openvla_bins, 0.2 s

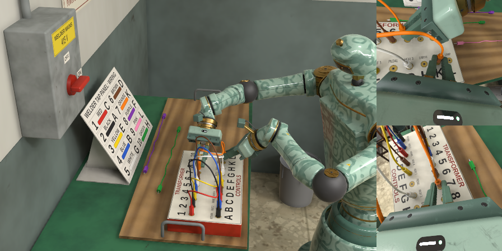R 38 127 1640, -20 94 -28, -97 -14 22, 14. L 133 101 1683, -70 38 61, 45 -42 78, 14. Base. Camera 993, 1 -88 -48

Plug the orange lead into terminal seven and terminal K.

128 133 131 128 128 128 0 128 133 131 128 128 128 0 128 128 128
